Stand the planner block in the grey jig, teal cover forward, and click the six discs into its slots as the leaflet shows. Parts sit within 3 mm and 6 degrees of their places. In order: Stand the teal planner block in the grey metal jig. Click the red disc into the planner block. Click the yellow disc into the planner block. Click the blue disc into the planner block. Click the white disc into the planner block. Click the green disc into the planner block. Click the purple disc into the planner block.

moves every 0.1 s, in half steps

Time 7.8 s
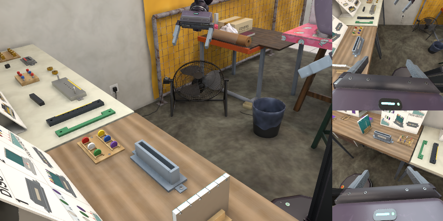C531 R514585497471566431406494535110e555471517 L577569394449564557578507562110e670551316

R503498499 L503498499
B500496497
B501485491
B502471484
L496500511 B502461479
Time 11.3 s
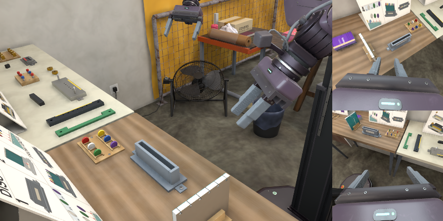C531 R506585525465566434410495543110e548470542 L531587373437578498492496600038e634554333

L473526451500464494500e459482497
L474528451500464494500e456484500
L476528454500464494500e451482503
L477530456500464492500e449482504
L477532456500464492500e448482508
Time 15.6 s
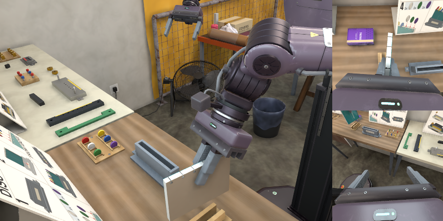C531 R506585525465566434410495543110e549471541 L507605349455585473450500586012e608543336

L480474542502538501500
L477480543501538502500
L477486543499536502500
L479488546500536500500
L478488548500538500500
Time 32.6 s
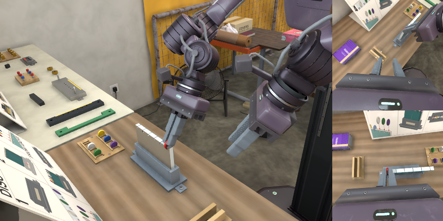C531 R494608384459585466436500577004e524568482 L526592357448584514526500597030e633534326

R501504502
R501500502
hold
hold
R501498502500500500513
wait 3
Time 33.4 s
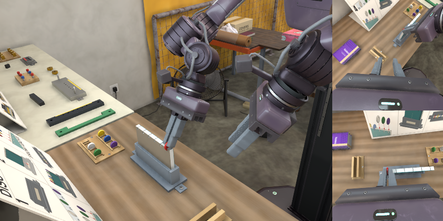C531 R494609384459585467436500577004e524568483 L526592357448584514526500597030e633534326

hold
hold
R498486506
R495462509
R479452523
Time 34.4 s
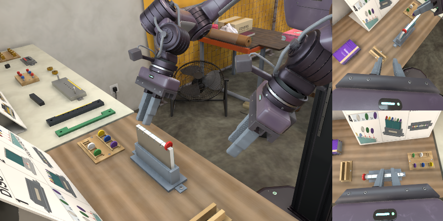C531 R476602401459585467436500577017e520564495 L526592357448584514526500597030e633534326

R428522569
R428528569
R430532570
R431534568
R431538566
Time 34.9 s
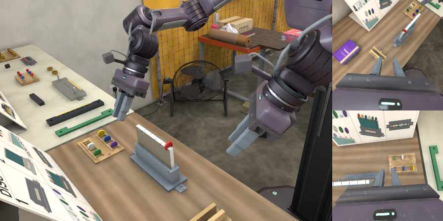C531 R456610419460585467436500577017e520561510 L526592357448584514526500597030e633534326

R434544564e503498518
R439550562
R442556558
R453558547
R470558531
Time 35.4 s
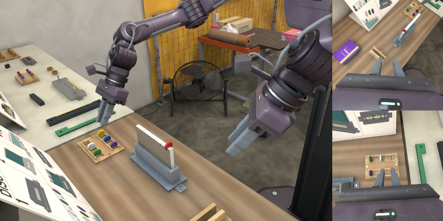C531 R438625436460585466436500577017e520560513 L526592357448584514526500597030e633534326

R487550515
R498538506
R504524501
hold
hold
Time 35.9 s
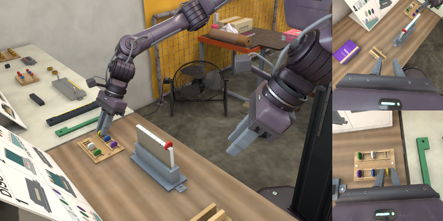C531 R436635438459585466436500577017e521562511 L526592357448584514526500597030e633534326

hold
R502498501
R502498501500502500483
hold
R502498499500500500500
hold
R504496501
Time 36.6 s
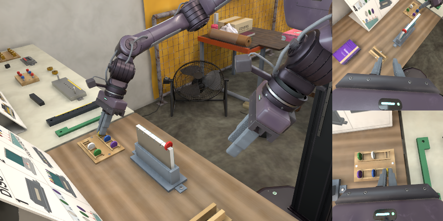C531 R436635437459585467437500578005e521562511 L526592357448584514526500597030e633534326

hold
R504484501
R505462497
R514440487
R532426476
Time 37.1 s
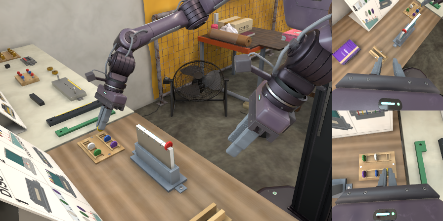C531 R438627436459585467437500578004e520560513 L525592357448584514526500597030e633534326

R546424463
R556432449
R564442443e497508474
R567452440
R569460439
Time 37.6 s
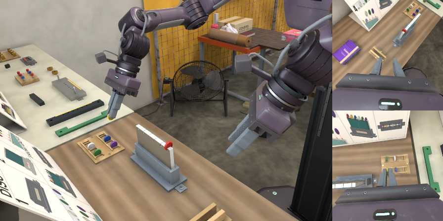C531 R451611424459585467437500578004e520561511 L526592357448584514526500597030e633534326

R570464437
R572468437
R574472436
R575478434
R575484434
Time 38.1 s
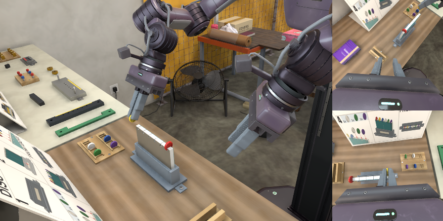C531 R472602404459585467437500578004e519563498 L526592357448584514526500597030e633534326

R572492435e511514432
R572500437501500498500
R560510449
R538518467
R521518485
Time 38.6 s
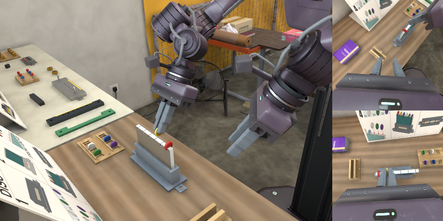C531 R489604389460585467437500578004e523566484 L526592357448584514526500597030e633534326

hold
hold
hold
hold
R501508502
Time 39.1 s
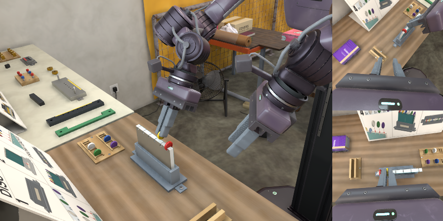C531 R489605388460585467437500578004e523567484 L526592357448584514526500597030e633534326

R501516502
R501516504
R501514504
R503514503
R503512503
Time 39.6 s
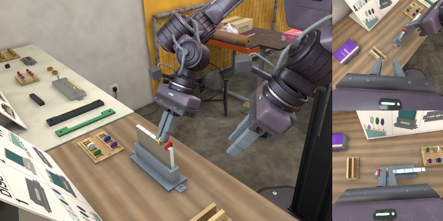C531 R489609389460585467437500578004e523568486 L526592357448584514526500597030e633534326

R501508502
hold
R501502502
R499496502
R500492500
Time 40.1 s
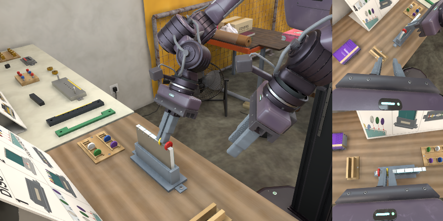C531 R489610389460585467437500578004e523568487 L526592357448584514526500597030e633534326

R502488501
R501488502
hold
hold
R501496502499500502500
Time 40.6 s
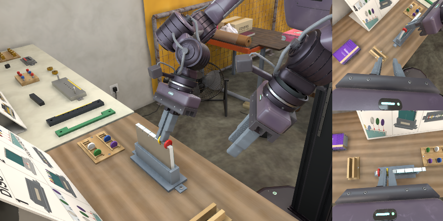C531 R489608389460586467437500578004e523567486 L526591357448584514526500597030e633534326

hold
R501498502
R501504502
R501508502
R501506502
hold
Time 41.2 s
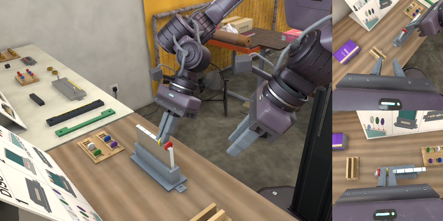C531 R489610389460585467437500578004e523567487 L526592357448584514526500597030e633534326

hold
R501500502500500500513
hold
hold
hold
hold
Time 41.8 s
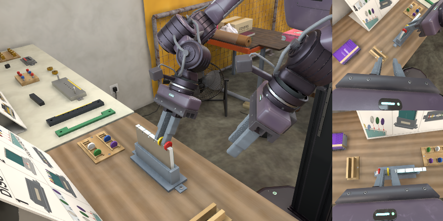C531 R490610388460585467437500578017e523567487 L526592357448584514526500597030e633534326

hold
R499486504
R496464505
R482452518e496492493
R457460542e489488518
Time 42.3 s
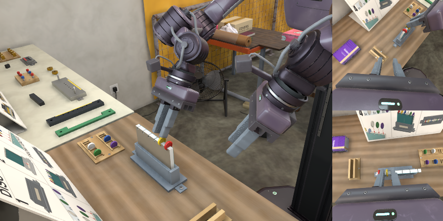C531 R487604390459585467437500578017e523567486 L526592357448584514526500597030e633534326

R437480561e484486541
R426500568
R426516568
R429526565
R432532564
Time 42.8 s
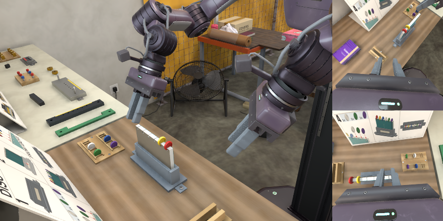C531 R468605407460585467437500578017e520563500 L526592357448584514526500597030e633534326

R432536562
R435542560
R438548557
R443556554
R446564551
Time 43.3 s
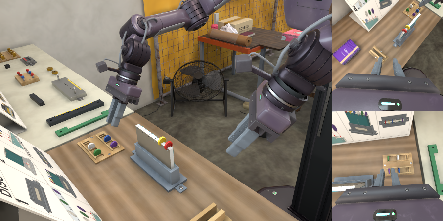C531 R450618423460585467437500578017e520561510 L526592357448584514526500597030e633534326

R457564540
R476558524499500502500
R493548510
R501538504
R502522501
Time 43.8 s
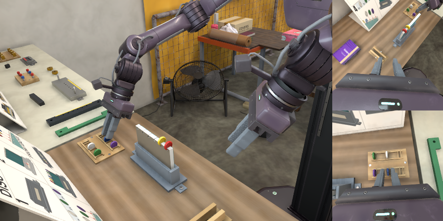C531 R443632429459585467437500577017e521563510 L526592357448584514526500597030e633534326

hold
hold
R504498501
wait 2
R502498501
R502498499
hold
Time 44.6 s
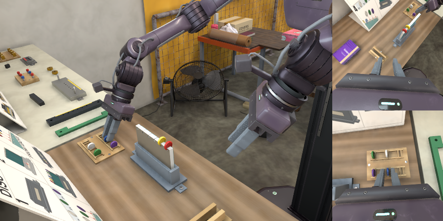C531 R443635429459585467437500578017e521563510 L526592357448584514526500597030e633534326

hold
hold
R504498501500500500483
hold
hold
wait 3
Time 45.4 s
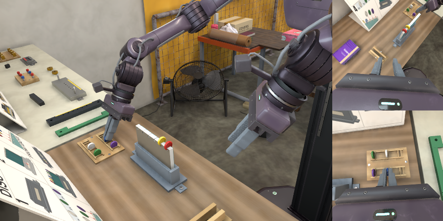C531 R443635429459585467437500578005e521563510 L526592357448584514526500597030e633534326

R505482497e502504494
R507456496
R518430487
R532414476
R548414462
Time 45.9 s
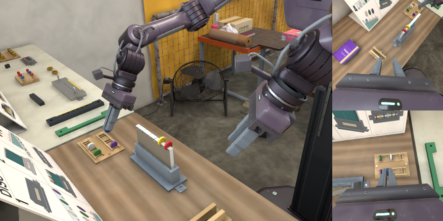C531 R447621426459585467437500578004e521562511 L526592357448584514526500597030e633534326

R562424451
R570436443
R574446438
R577456435
R581464434
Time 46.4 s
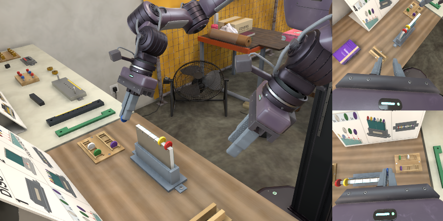C531 R466605410459585467437500578004e519562503 L526592357448584514526500597030e633534326

R583476434e507516433
R583488434
R570504443
R546518463
R525520484
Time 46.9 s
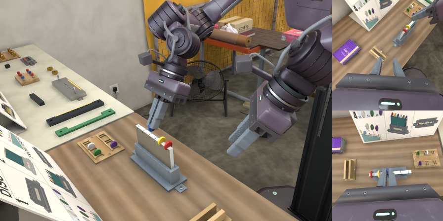C531 R485604394459585467437500578004e522566489 L526592357448584514526500597030e633534326

R509510498
hold
hold
hold
hold
hold
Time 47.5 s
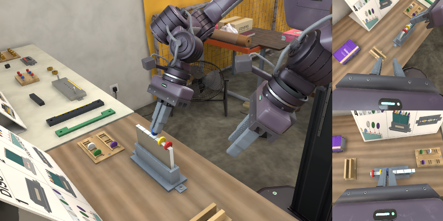C531 R485605393459585467437500578004e522567489 L526592357448584514526500597030e633534326

hold
hold
R499506504
R499514504
R501516504
R503514503
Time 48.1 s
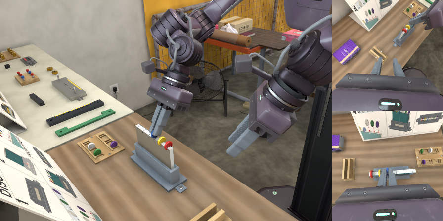C531 R485608393459585467437500578004e522567490 L526592357448584514526500597030e633534326

R503514503
R501512502
R501508502
R503508503
R501504502
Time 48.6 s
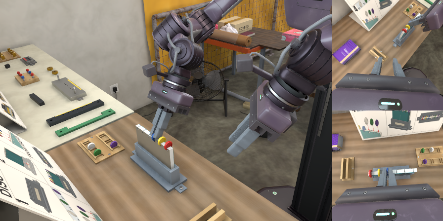C531 R485609394459585467437500578004e523567492 L526591357448584514526500597030e633534326

R501498502501500498500 L499500502
R501492502
R501490502
R502490501
hold
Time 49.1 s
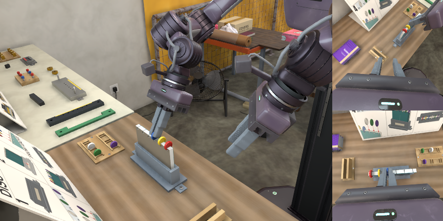C531 R485608393460585467437500578004e522567491 L526592357448584514526500597030e633534326

hold
R501498502
R501496502
R501486502
R501478502
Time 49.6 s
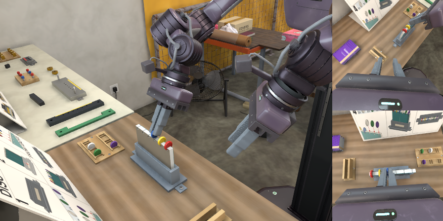C531 R485606393459585467437500578004e522567490 L526592357448584514526500597030e633534326

R503482503
hold
hold
hold
R501506502
R501514502
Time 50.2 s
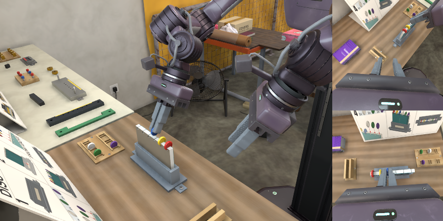C531 R485605393459585467437500578004e522567490 L526592357448584514526500597030e633534326

R501516502
R501514502
R501516502
R501516502
R501512502
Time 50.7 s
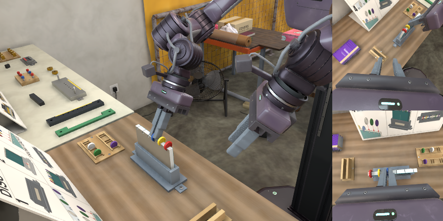C531 R485609393459585467437500578004e522567492 L526592357448584514526500597030e633534326

R503512503
R503506503
R501498502
R501492502e505504489
R501488502
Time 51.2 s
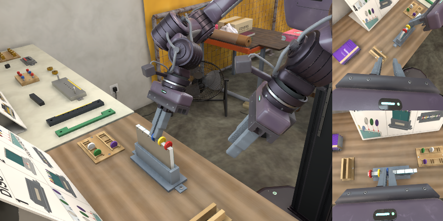C531 R485609393460585467437500578004e523568491 L525592357448584514526500597030e633534326

hold
hold
hold
hold
hold
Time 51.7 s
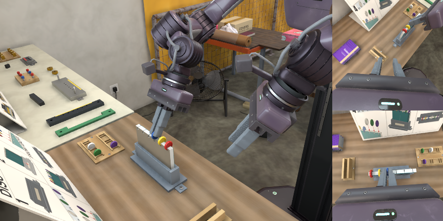C531 R485608394459585467437500578004e523568491 L526592357448584514526500597030e633534326

hold
hold
R503486503
R501476502
R501480502
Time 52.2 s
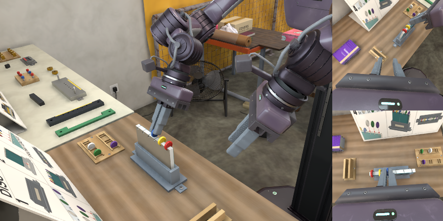C531 R485606393459585467437500578004e523567490 L526592357448584514526500597030e633534326

hold
hold
hold
hold
hold
R502506501
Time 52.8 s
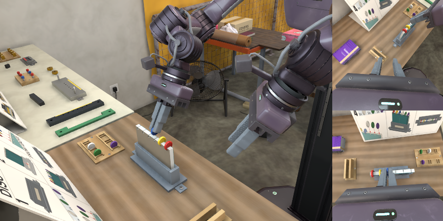C531 R485605393459585467437500578004e523567489 L526592357448584514526500597030e633534326

R502514501
R501516502
R501514502
R501510502
R503510503
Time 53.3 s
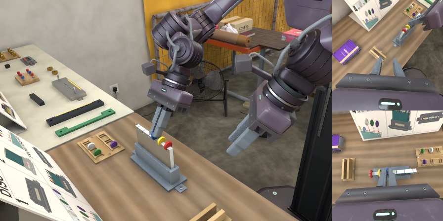C531 R485608393459585467437500578004e523568491 L526591357448584514526500597030e633534326

hold
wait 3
R501500502500500500510
R501500502500500500508
hold
hold
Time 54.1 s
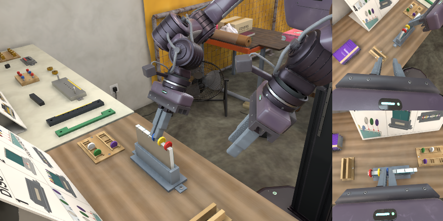C531 R485610393459585467437500578007e523568491 L526592357448584514526500597030e633534326

hold
hold
hold
R501496502
R501494502
